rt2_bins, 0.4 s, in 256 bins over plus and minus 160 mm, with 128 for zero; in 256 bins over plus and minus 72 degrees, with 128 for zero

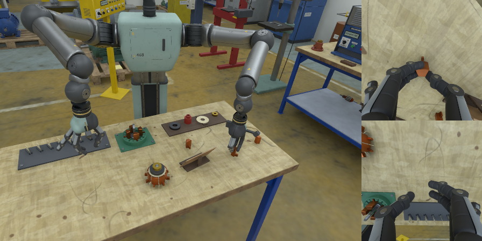R 584 -269 157, 0 -1 -100, 37 -93 1, 30, tips 0 -24 145, 23 22 146, 0 23 146, -23 102 130. L 535 344 42, 1 0 -100, 74 -68 1, 12, tips 0 16 144, 23 -4 145, 0 -14 146, -23 -97 133. Base. Camera 1311 -75 771, -80 17 -57, 17 98 5

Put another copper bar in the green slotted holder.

0 128 128 128 128 128 128 196 128 128 128 128 128 128 128 128 128 128 128 128 125 120 147 128 128 128 255 128 129 129 128 126 129 128 127 129 128 135 132 128 128 128
